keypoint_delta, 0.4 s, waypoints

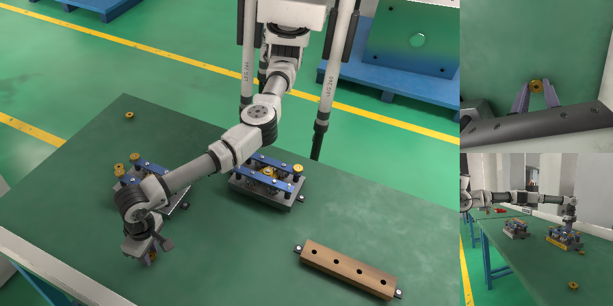R -212 869 460, 0 100 -1, -38 0 -93, 27. Base. Camera 887, -1 73 69, 100 1 0

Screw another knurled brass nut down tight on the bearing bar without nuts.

R532461516490501492511501506
